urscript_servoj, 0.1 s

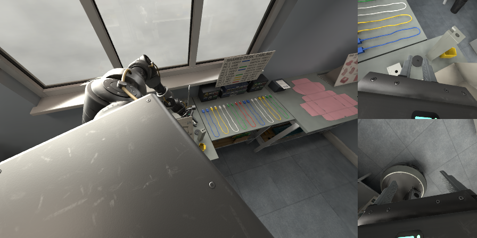R joints 14 48 -118 80 7 -31 150, 60 -401 654, 0 0 -100, -71 -71 1, 110. L joints 55 58 -122 83 12 12 -121, 456 360 853, 41 -58 -71, -82 -58 0, 26. Torso joints 927. Base. Head 55 57. Camera 91 57 1610, 32 45 -83, 82 -58 0
servoj([0.2490, 0.8295, -2.0559, 1.3982, 0.1294, -0.5443, 2.6111]) # right
rq_move(0) # right
servoj([0.9563, 1.0067, -2.1325, 1.4554, 0.2161, 0.2056, -2.1039]) # left
rq_move(194) # left
set_torso([0.927])
set_base([0.000, 0.000, 0.0000])
set_head([0.9575, 0.9879])

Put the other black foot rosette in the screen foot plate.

servoj([0.2491, 0.8288, -2.0556, 1.3958, 0.1281, -0.5421, 2.6120]) # right
servoj([0.8801, 0.9686, -2.1171, 1.3224, 0.2379, 0.3304, -2.1559]) # left
rq_move(101) # left
set_base([0.000, 0.000, -0.0004])
